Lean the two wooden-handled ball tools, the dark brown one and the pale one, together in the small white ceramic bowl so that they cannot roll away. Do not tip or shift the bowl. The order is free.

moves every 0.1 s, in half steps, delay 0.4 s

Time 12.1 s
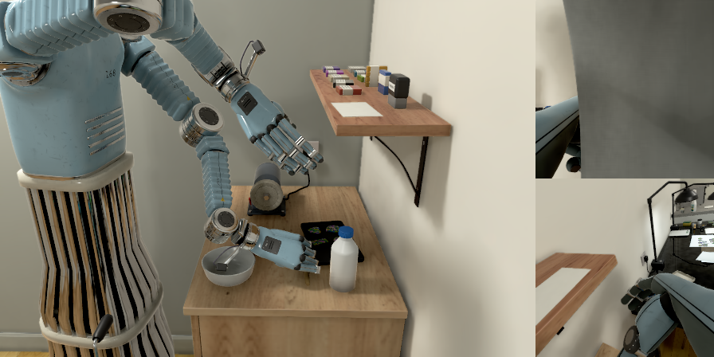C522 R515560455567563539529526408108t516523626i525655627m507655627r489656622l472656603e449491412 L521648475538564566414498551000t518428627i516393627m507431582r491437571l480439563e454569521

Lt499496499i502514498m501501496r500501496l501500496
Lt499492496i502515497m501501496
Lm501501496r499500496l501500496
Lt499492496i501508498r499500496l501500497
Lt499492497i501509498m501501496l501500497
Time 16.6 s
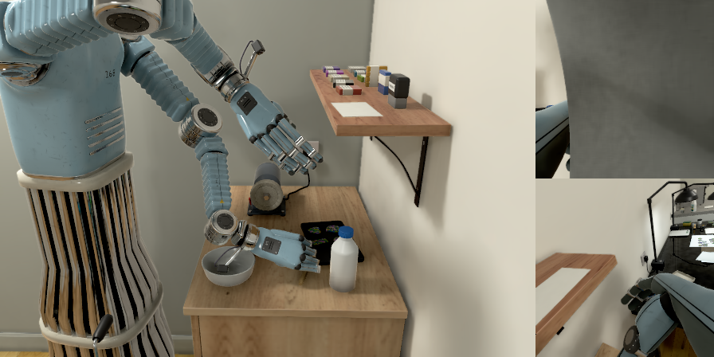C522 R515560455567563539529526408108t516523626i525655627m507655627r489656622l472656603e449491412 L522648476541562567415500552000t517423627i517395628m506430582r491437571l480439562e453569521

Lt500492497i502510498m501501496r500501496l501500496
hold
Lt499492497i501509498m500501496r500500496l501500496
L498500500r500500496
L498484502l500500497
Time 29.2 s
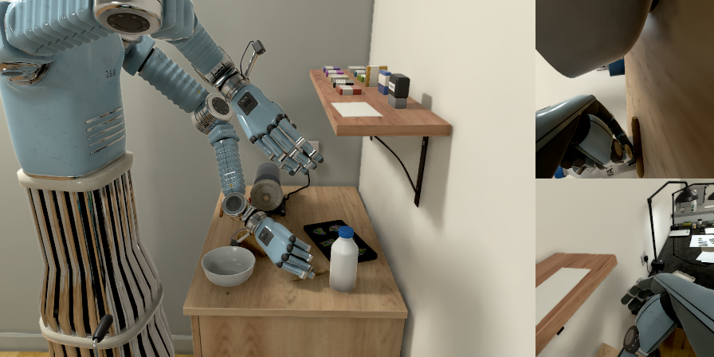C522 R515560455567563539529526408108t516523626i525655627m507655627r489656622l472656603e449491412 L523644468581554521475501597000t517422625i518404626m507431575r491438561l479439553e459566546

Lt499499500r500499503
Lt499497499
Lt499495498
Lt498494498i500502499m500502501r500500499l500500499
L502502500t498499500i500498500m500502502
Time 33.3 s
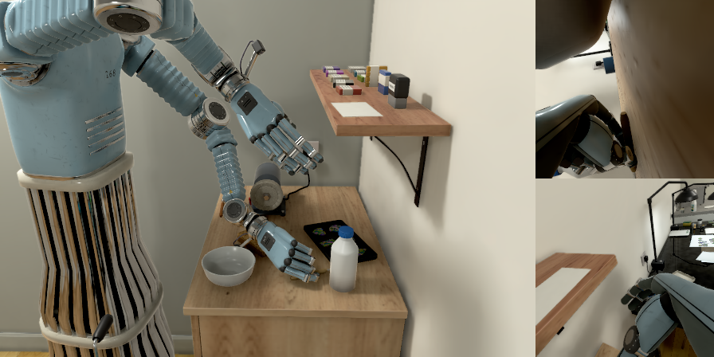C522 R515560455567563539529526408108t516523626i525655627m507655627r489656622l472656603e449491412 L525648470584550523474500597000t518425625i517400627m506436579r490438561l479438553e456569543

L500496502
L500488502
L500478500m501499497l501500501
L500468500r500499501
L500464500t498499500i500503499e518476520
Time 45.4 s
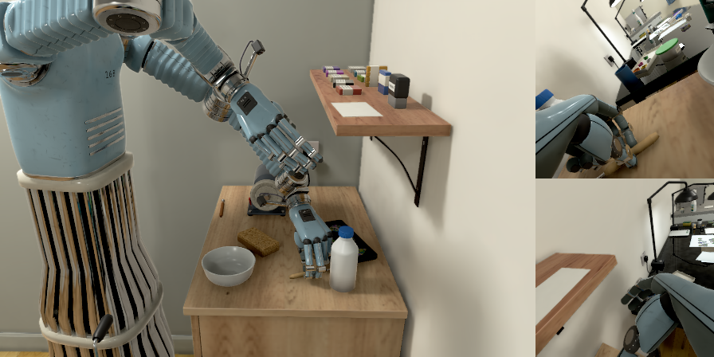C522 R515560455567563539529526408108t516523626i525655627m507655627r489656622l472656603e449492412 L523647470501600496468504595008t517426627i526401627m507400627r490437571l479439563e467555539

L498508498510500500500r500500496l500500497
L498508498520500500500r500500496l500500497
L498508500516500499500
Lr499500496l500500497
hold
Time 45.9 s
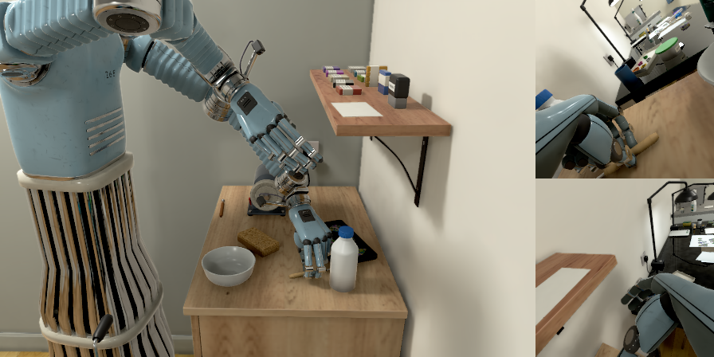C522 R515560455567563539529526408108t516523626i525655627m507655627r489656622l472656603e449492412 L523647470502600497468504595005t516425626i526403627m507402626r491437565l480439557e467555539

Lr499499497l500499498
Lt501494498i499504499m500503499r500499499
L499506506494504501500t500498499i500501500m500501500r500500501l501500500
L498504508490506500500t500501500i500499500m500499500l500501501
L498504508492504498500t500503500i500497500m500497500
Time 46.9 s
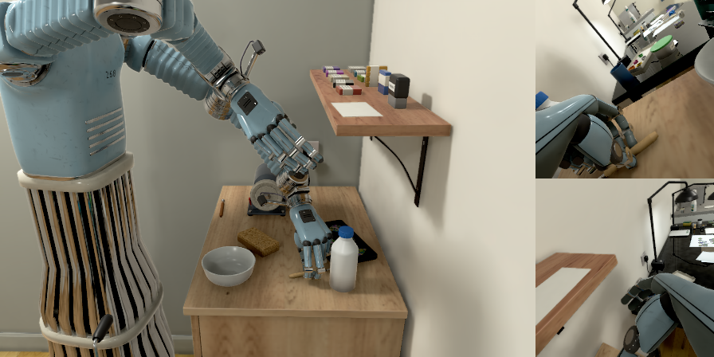C522 R515560455567563539529526408108t516523626i525655627m507655627r489656622l472656603e449492412 L523647469502600500470500595008t516426626i526401627m506401627r491438560l478439553e468553537

Lt500494499i499506500
Lt500503500i499501499m500500499
Lt500501500i499502499m500501499r500500498l501500498
Lt500499499i499503498m500502498r500500496l501500496
Lt500497499i499503499m500502499
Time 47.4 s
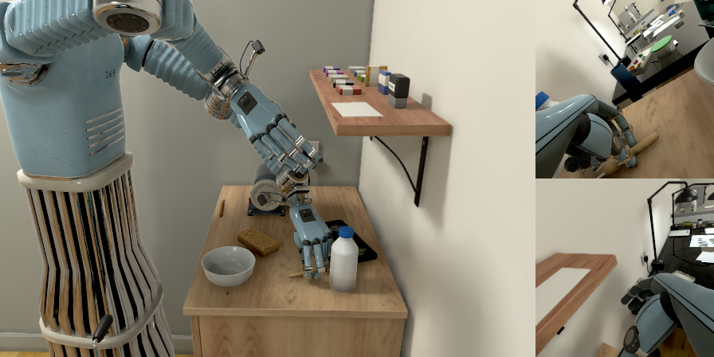C522 R515560455567563539529526408108t516523626i525655627m507655627r489656622l472656603e449492412 L523647470502600500470500596007t516425627i526402628m507401628r491437570l479440562e468553538

Lt501494497i499507499m500506499r500500496l501500496
Lr500500496l501500497
Li500506500l501500497
Lm500503500r499500496l500500497
Lr499500496l500500497
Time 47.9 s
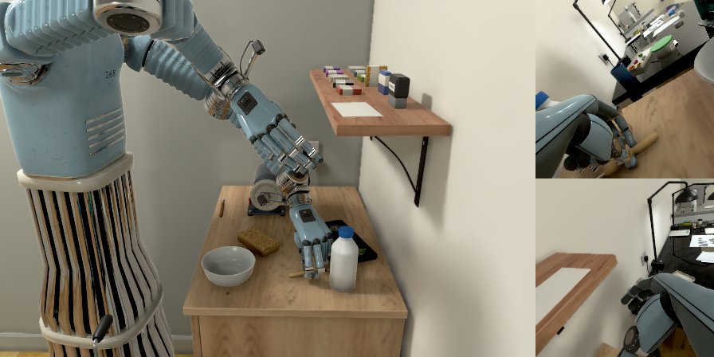C522 R515560455567563539529526408108t516523626i525655627m507655627r489656622l472656603e449492412 L523647470502600500470500596007t516426627i525403627m507401626r491437567l480439559e468553538

hold
Lr500499497l500499497
L497500504
L497496504
L500492502m499504499r499499498l500499498
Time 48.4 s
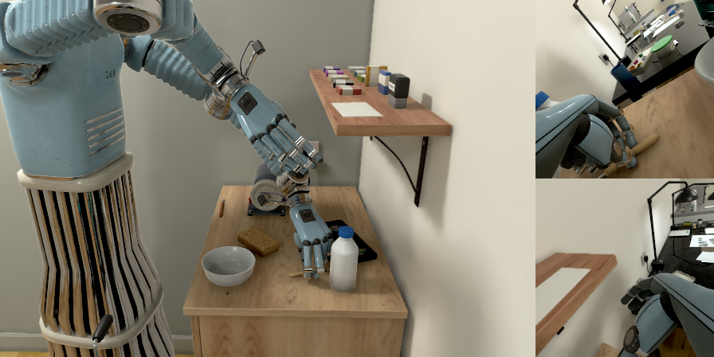C522 R515560455567563539529526408108t516523626i525655627m507655627r489656622l472656603e449492412 L523647470502600500470500596006t516426626i526404628m507403627r491438562l479439554e468553538

L500492500
Lt500498499i499502499m500502499r499499499l501500500
Lr500499502l501501502
Li499501499
Lt500499500m500501500
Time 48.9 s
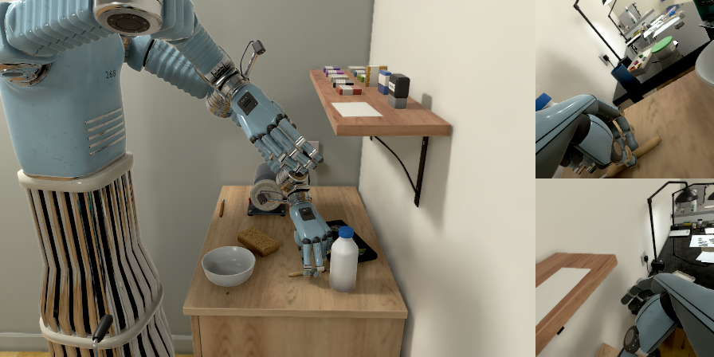C522 R515560455567563539529526408108t516523626i525655627m507655627r489656622l472656603e449492412 L523646470502600500470500596001t517423625i526406628m507404627r490437558l478437551e469552539

L500500502500502500500t500499500m499500500r500500501l501500501
L501500504500508500500t500501500i501495500m500496500r500502504l502501503
L503502507502510500500t500504501i501490501m500491501r500503506l501500505
L504506509502508502500t500505502i501489501m501490501r500500509l501501507
L503508505500506502500t500504501i500492500r500500507
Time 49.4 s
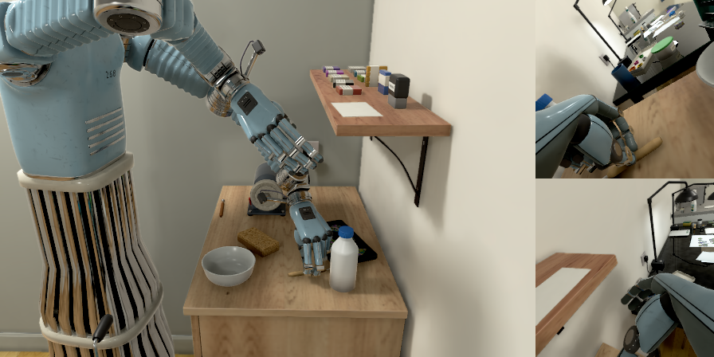C522 R515560455567563539529526408108t516523626i525655627m507655627r489656622l472656603e449492412 L523646470502600500471500596000t517422625i525407627m507405626r490436560l478438553e469552539

L500508502m500497500r500498504l501501504
L498504500r500500503l501500502
L500502500
hold
hold
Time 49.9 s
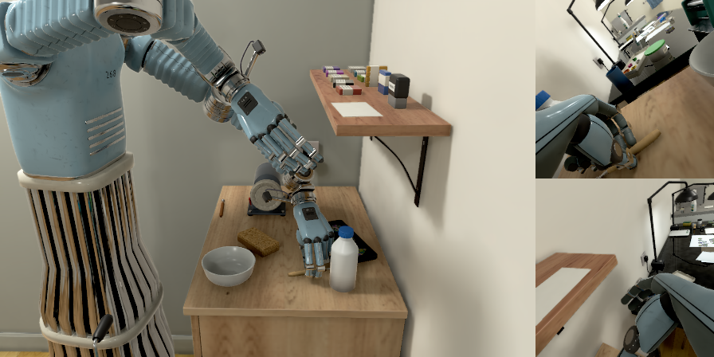C522 R515560455567563539529526408108t516523626i525655627m507655627r489656622l472656603e449492412 L524647472501600501477500597014t516427627i526396628m507396627r491438569l479439560e467554535

Lt500497500
Lt500496499i500502500m500502499r499499498l501500499
Lt500493498i499504500m500504499r500500496l501500496
Lt500492497i499505499m500505499
Li499504499m500504499r500500496l501500496
Li500504499m500504499r499500496l501500497
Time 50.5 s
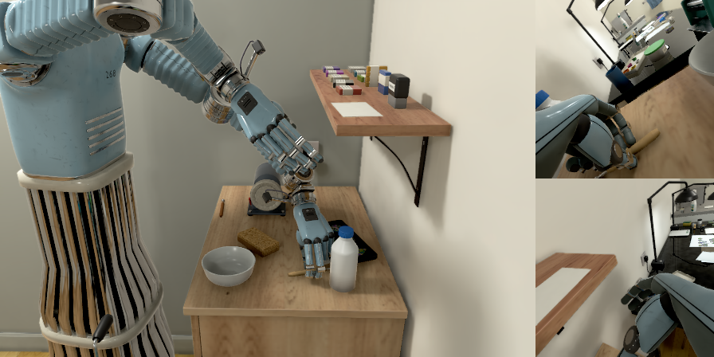C522 R515560455567563539529526408108t516523626i525655627m507655627r489656622l472656603e449492412 L524647472501600501477500597016t517427626i526395627m507395627r491438572l479439562e467555534

Lr499500496l501500497
Lt501496499r499500496l500500497
Lr500500496l500500497
Lr500500496l500500497
Lt500496500i499503500l500499497
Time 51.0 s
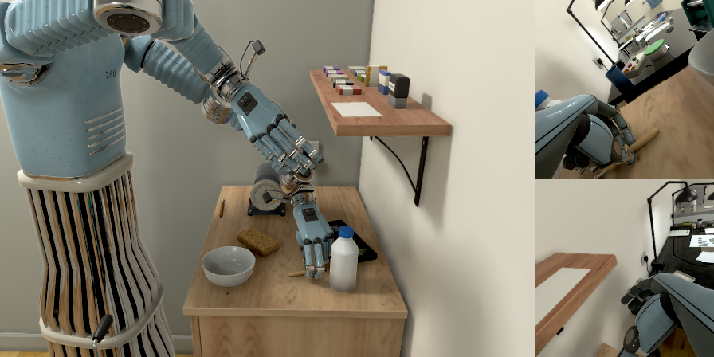C522 R515560455567563539529526408108t516523626i525655627m507655627r489656622l472656603e449492412 L524647471501600501477500597006t516421625i525398627m507398626r491438566l480439557e467555533

L491502496t500497500i499502500r499499498l500499497
L478502489m499502500r499498498
L465500483500502500500t501497499
L459500480500504500500i500501500m500501500
L458502475500506500500t501498499r500498499
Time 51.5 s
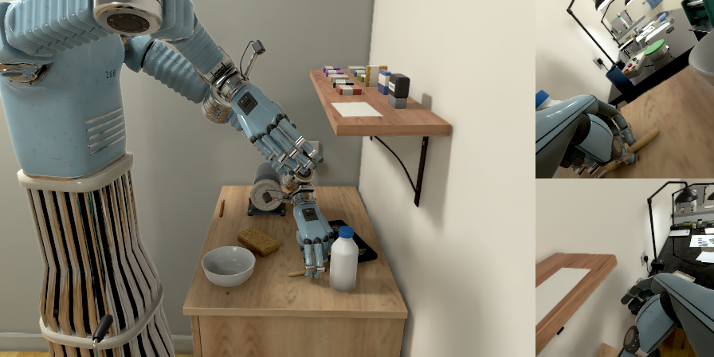C522 R515560455567563539529526408108t516523626i525655627m507655627r489656622l472656603e449492412 L524647471501600501477500597006t516421626i525398627m507399626r491438560l478438552e467555534

L458502473500506500500
L457502469500508500500
L456502465500510500500
L454500462500512502500
L455500461500512502500
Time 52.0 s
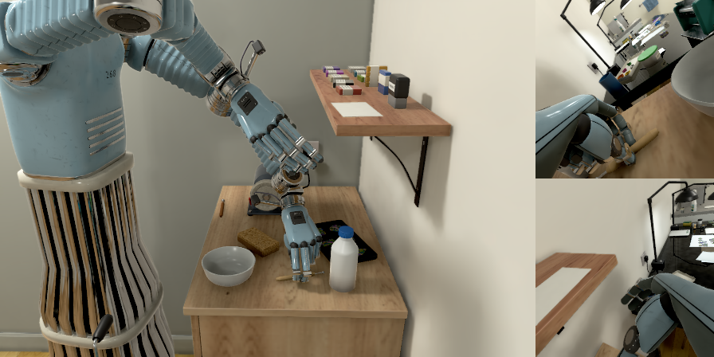C522 R515560455567563539529526408108t516523626i525655627m507655627r489656622l472656603e449492412 L515647466502600501480500598007t516422626i525398627m507398627r490436558l478438551e469552540

L457500459500514500500
L461500460500514500500
L463502462500512500500
L466500465498510500500
L470500466498508500500
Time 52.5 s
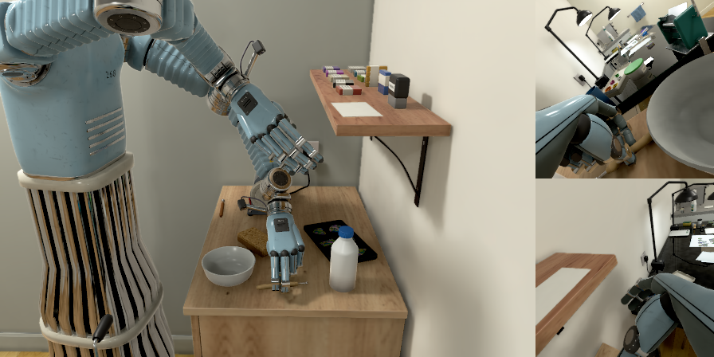C522 R515560455567563539529526408108t516523626i525655627m507655627r489656622l472656603e449492412 L503647457501600501489499599007t516422626i525398627m507399627r491436558l478438551e470551538

L476502467500508500500
L481500470500506500500
L483500470500504500500
L488500477500504500500
hold
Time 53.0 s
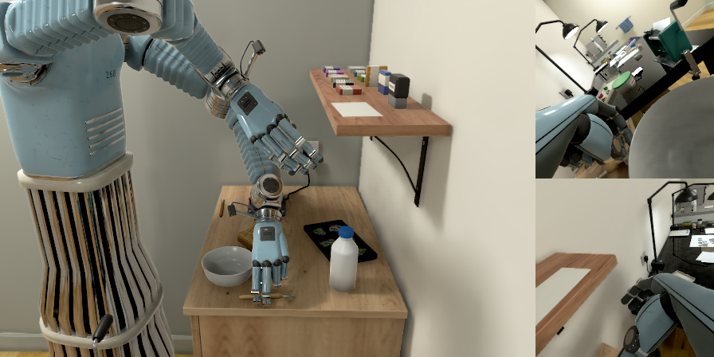C522 R515560455567563539529526408108t516523626i525655627m507655627r489656622l472656603e449492412 L494647447502600500499500600007t517422626i525398627m507399627r490436558l478438551e469551532

hold
hold
L499504494508500502500
L499506485520500500500
L497506485531500500500
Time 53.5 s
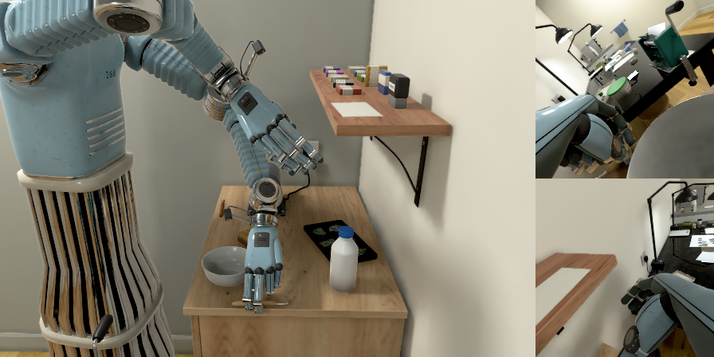C522 R515560455567563539529526408108t516523626i525655627m507655627r489656622l472656603e449492412 L491647441502600500503500600007t517422626i525398627m507399627r491436558l478438551e468551526

L498508487533500498500
L499508494523500498500
hold
Li501498501
Ll501500500
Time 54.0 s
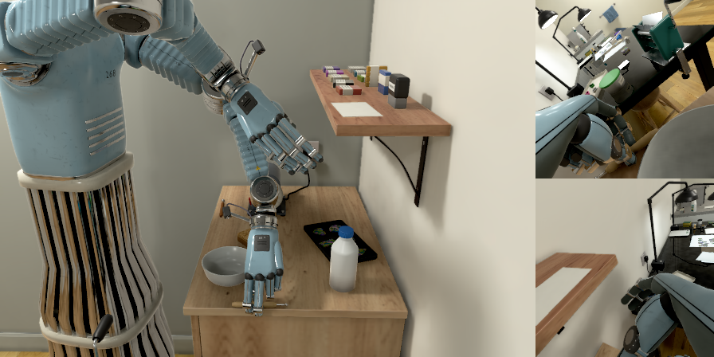C522 R515560455567563539529526408108t516523626i525655627m507655627r489656622l472656603e450492412 L491647440501599516503484599007t516423626i525399626m507399626r490436558l478438551e469545516

Lt500497499
L500508502498498502500i500498502r499500501l501500501
L500510502495498503500
Lm500500501
Lr500500501l501500501
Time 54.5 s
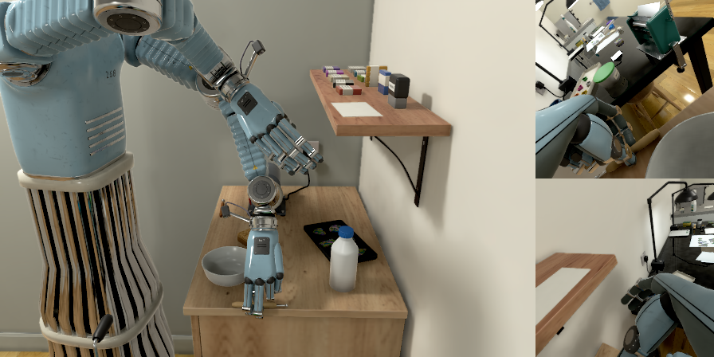C522 R515560455567563539529526408108t516523626i525655627m507655627r489656622l472656603e449492412 L491647440502597523503477597007t517423626i525400626m507399626r491436558l478438551e468541509

hold
Lr500500501
Lt500498499i500498501
L498510502504500501500t500499500i500499500
L498508500508500500500t500501500m500499500r500500499l500500499
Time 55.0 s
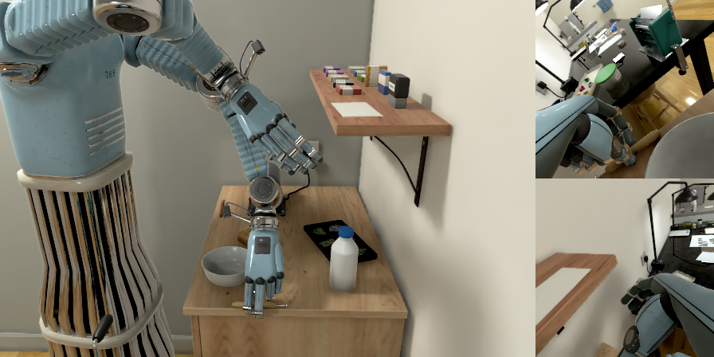C522 R515560455567563539529526408108t516523626i525655627m507655627r489656622l472656603e449492412 L491647440500598521502479598007t516423626i525400626m507399627r490436559l479438552e468542510

L500510502508500500500t500502500i500498500m500498500
hold
Li500498501
L500508502
hold
Lm500497502
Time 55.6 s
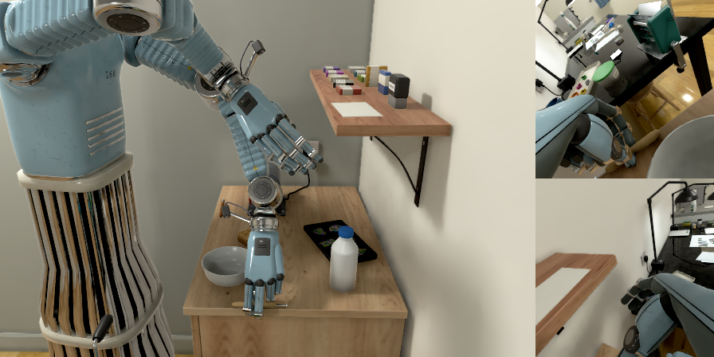C522 R515560455567563539529526408108t516523626i525655627m507655627r489656622l472656603e449492412 L491648440500597525502475597009t516425626i525400625m507399626r490436559l478438552e467541507

Lt500499499
Lt500499500i501498501m500497503r500501512l502502511
L499504504t500496499i500500501m500499502r500501511l502502510
Lt500493498i500502500m500501501r500500505l501500505
Lt501492498i499504500m500503501r500500496l501500496
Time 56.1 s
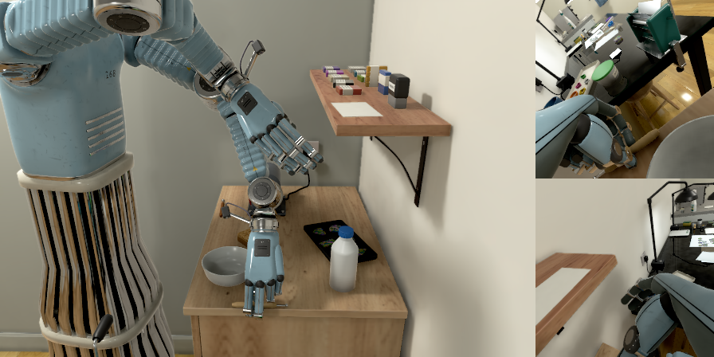C522 R515560455567563539529526408108t516523626i525655627m507655627r489656622l472656603e449492412 L491648439500597525502475597011t516426626i525398626m507399624r490436559l478438552e467541507

Li499504499r500500496l502500496
Lr500500496l501500497
Li500504499m500504500r500500496l501500497
L499504504l500500497
L499502504t500494498r499500496l500500497
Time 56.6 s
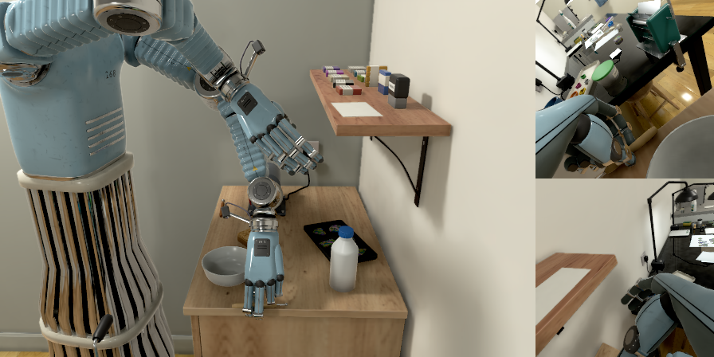C522 R515560455567563539529526408108t516523626i525655627m507655627r489656622l472656603e449492412 L491648440501597525502475597008t516423625i525398627m507399625r491437567l479439559e467541507

L499500504
L499496506r499499497l500499497
L499494506t501495498
L500492510r500498498l500499498
L501492515l500499499
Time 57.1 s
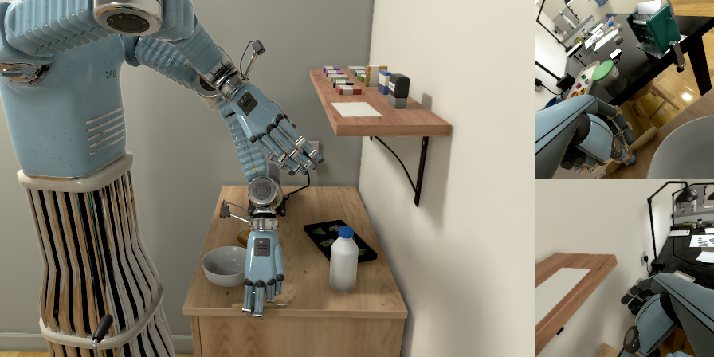C522 R515560455567563539529526408108t516523626i525655627m507655627r489656622l472656603e449492412 L491648440501597525502475597007t516422626i526398627m507399625r491437561l479440554e467541507

L502492521m500502500
L500494520i500502500m500502500
L500498520t500501501m500499501r500500501l501500500
L499498516r500500502l501500501
L500498510i500499500
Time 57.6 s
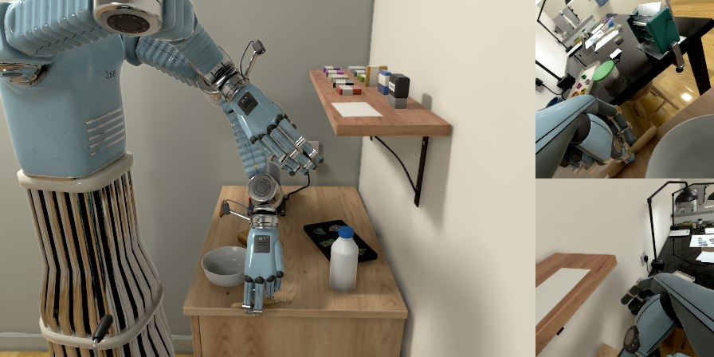C522 R515560454567563539529526408108t516523626i525655627m507655627r489656622l472656603e449492412 L491646441500597525502475597004t517420625i525399627m507400626r490436558l478438551e469538509

Ll501500501
Lt499502501i500498501m500498501r500501511l502502510
Lr500501511
Lt500502501
Lt500501500
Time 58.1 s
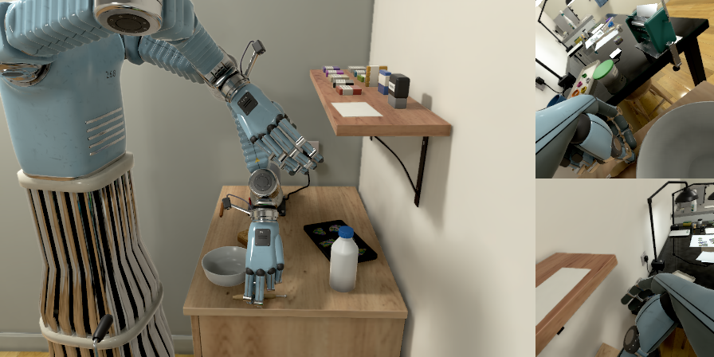C522 R515560455567563539529526408108t516523626i525655627m507655627r489656622l472656603e449492412 L491645446500597525502475597002t517419625i525401627m507401627r491436559l478438552e471536513

Lt500501500r500500502l500499501
Rr500498501
Rr499479504l501490507
Ri501500500r500432492l504453517 Ll501500500
Rr501419466l508417497
Rr501436449l507421461
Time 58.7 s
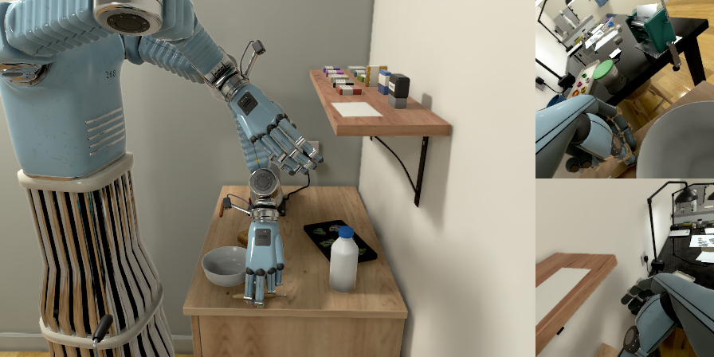C522 R515560455567563539529526408108t516523626i525655627m507655627r489656622l472656603e449492412 L491645446500597525502475597006t516422626i525399628m507399628r491437570l480440562e471536513

Rr501474461l503453447
Rr501492480l501487462
Rt500499500
Rt500499500r501498496l501501495
Rt500500499l501500498
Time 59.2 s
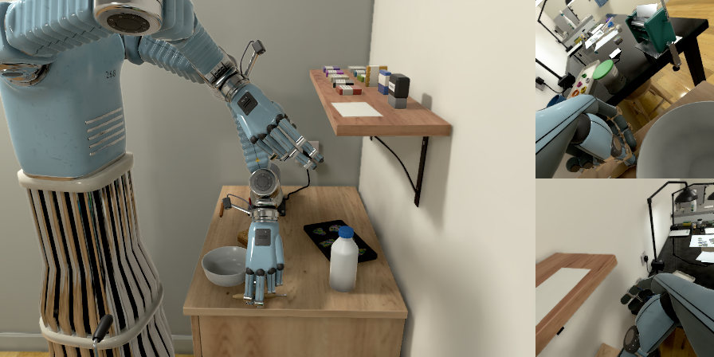C522 R515560455567563539529526408108t516522626i526655627m507655627r489571593l479573602e449492412 L491645446500597525502475597007t516423626i525399628m507399628r491437571l479439563e471536513

Rt500504501i500495500m500495500l501500498
Rt500519501i500488500m500488500l501500499 L500496502
Rt500511500i500488500m500488500 L500492502
Ri500488500m500488500 L500490500
Rt500507500i500488500m500488500 L500492500t500503500i500495500m500495500
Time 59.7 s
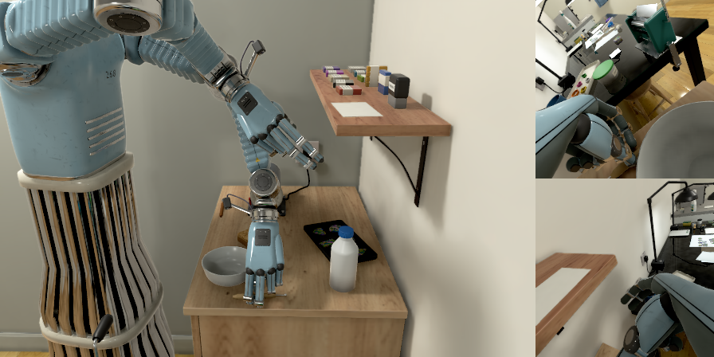C522 R515560455567563539529526408108t516523627i526655627m507655627r490563572l479561564e449492412 L491645446500597525502475597007t516423626i525399628m507399628r491437571l479439563e471536513

Ri500488500m500488500 L504496503494500501500t500507502i500493500m500493500
Ri500488500m500488500 L507498507486498499500
Rt500506498i500488500m500488500 L512498513480496498500
Rt500506500i500488500m500488500 L516498513476494497500
Rt500511500i500488500m500488500 L516498511478494498500
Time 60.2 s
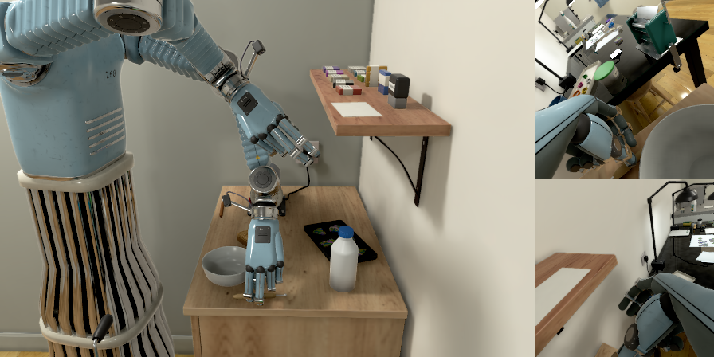C522 R515560455567563539529526408082t516537630i526635627m506636627r491563572l479561563e449492412 L491644446500597524502476597011t516424626i525397628m507397628r491437571l479439563e472534513

Rt500512500i500488500m500488500 L512500511484496499500
Rt500512500i500489500m500489500 L507500507490498500500
Rt500512499i500495500m500495500
Rt500511499i500496500m500496500
Rt500511499
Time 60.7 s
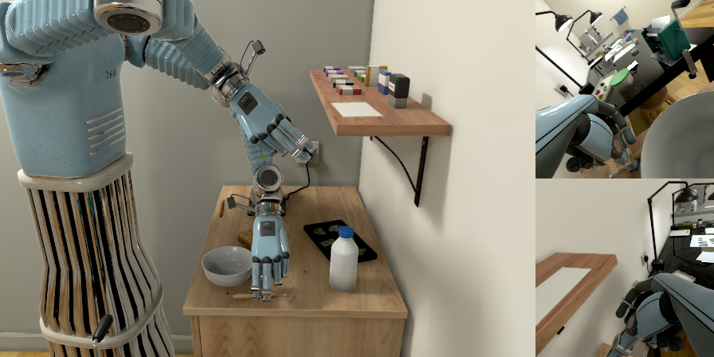C522 R515560455567563539529526408055t516547628i526618627m506619627r491563572l479561563e449492412 L495643448501600508498492600021t516430628i525392628m507392628r491437571l479439563e472543528

Rt500507501
Rt500504500
R498502500t500502501 L498500500
R494512489507500505500t500501499 L498506500
R491528474514502511500t500499500 L498514498
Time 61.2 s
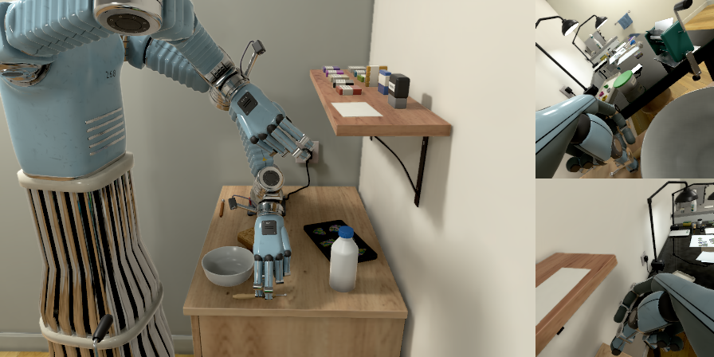C522 R515560455567563539529526408026t516565627i526608627m506608627r491563572l479561563e449492412 L496643449501600503497497600021t516430628i525392628m507392628r491437571l479439563e472546532

R485542460521504516500 L498518498
R481552451527504520500t500501500 L498516498500500498500t500497499i500505500m500505500
R480558447528504522500t500501500 L500510500t500496498
R480560447530504522500 Lt500496498i500505500m500505500
R480560447530502522500t499498500 L500502502t500497499i500503500m500503500
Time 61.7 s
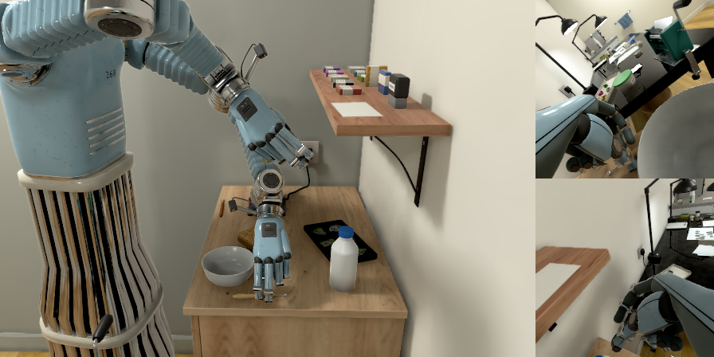C522 R514564451564564543527534410021t516569627i526607627m506608627r491563572l479561563e448493408 L496645448501600503497497600021t516430628i525392628m507392628r491437571l479439563e471547531

R480560447528502524500t500499500 Lt500497500i500501500m500501500
R479564449528502522500e459518459 Lt500496499i500501499m500501499r499500498l501500498
R479568453531502520500 Lt500495498i500502499m500502499r500501496l501500496
R478572455529502520500 Lt500494498i499503500m500503499
R477574459529500518500 Lt501494498i499504500m500504499r500500496l501500496
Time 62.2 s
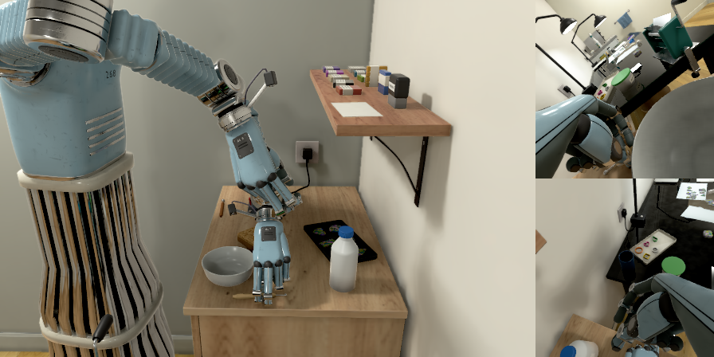C522 R508581437553562558513562423021t516570627i526607627m506607627r491563572l479561563e436500391 L496647448502600503497497600010t516425627i526398627m507398628r491437571l479439563e470549530

R479576463528498514500 L502500500500488500500t501495499i499503500r499500496l501500497
R481578470526498511500 L504500501500476500500t501496499m500503499r499500496l501500497
R482580476525498507500 L504500499500468500500t500497499i500501499m500502499r499500496l500500497
R483580482524496505500 L504502499500466500500i500502499r500500496l500500497
R482580488524494503500 L504502499500464500500t501494498i500503499m499504499l500500497
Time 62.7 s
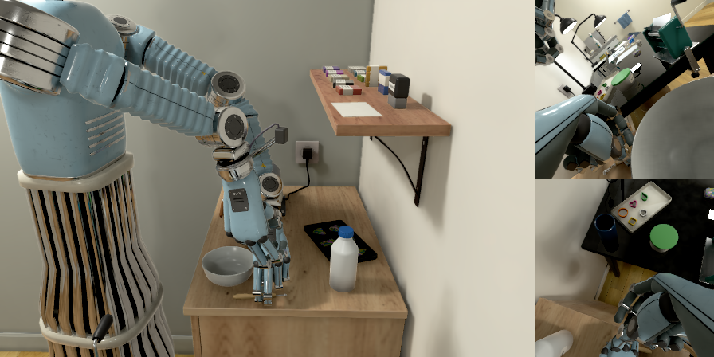C522 R502600426543551574499583444021t516569627i526607627m506607627r491563572l479561563e427508382 L496647448502600503496497600006t516422626i525399627m507399627r491438567l480439558e470549530

R485580495523494498500 L506500499500462500500t501495498m499503499r500499497l500499497
R486582497521494498500 L506500499500462500500t501497499i500502500e493508503
R485582501521494496500 L504500499500462500500i500501500m500502500r499499498l500499498
R485582503519494496500 L504502499500464500500t500498499r499498498
R485582503519494496500 L504502499500464500500t500498499
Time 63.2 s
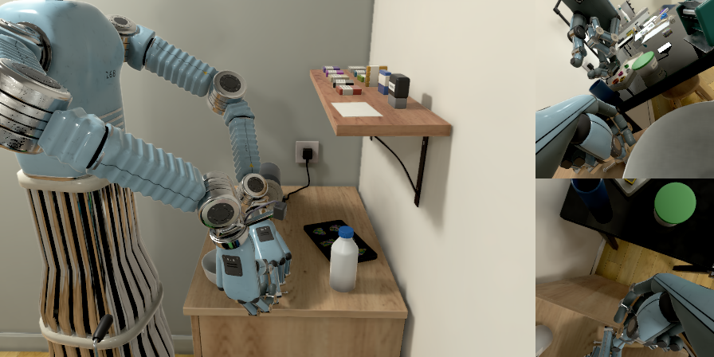C522 R497621421537534586496594465021t516570627i526607627m506607627r491563572l479561563e422525379 L497647448501600504465496594006t516421626i525399627m507398627r491438561l479439553e470550534

R489574504517494495500 L504502499500462500500t500499500r500498500l501500500
R489564502515496497500 L506502499500462500500r500499501l501500501e487520485
R494538501509498498500 L506502499500462500500r500500502
L504502499500462500500i499500500m500501500l501501502
L504502499500464498500t500496499i500501500m500502500r500500502
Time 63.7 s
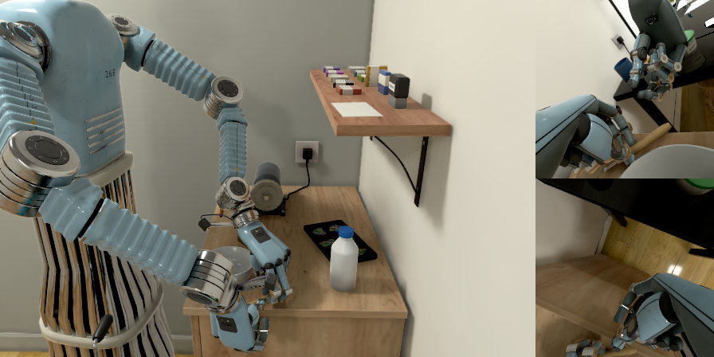C522 R493643422533514593501599485021t516570627i526607627m506607627r491563572l479561563e418549385 L498647447499600504435496576007t516422626i526399627m507398627r490436558l478438551e468553534

L506502499500464498500t501493498i499502500m500504499r500500501e483518470
L504502499500466500500t501493497i500503499r499499499l501500499
L504502499500470500500t501493498i499504500m500505499r499499498l500499498
L502502500500482500500t500496498i500503499m500504499r499499497
R500500502 Lt500496499
